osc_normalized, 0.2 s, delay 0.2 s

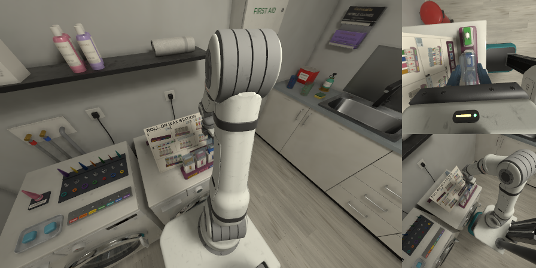R 417 -176 231, 1 -17 -99, -100 -3 -1, 37. Base. Camera -4 113 787, 62 -32 -71, -46 -89 0

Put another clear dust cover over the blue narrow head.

[0.009, 0.003, -0.039, 0.000, 0.000, 0.000, 1.00, 0.000, 0.000, 0.000]
